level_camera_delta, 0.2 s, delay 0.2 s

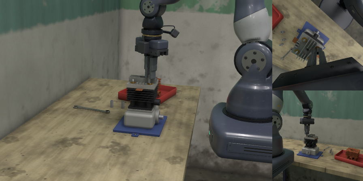R 55 285 1193, 0 100 1, 65 1 -76, 11. Base. Camera 1238, 1 27 96, 100 -3 0

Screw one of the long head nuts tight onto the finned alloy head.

R500499500499597501489 B500500500
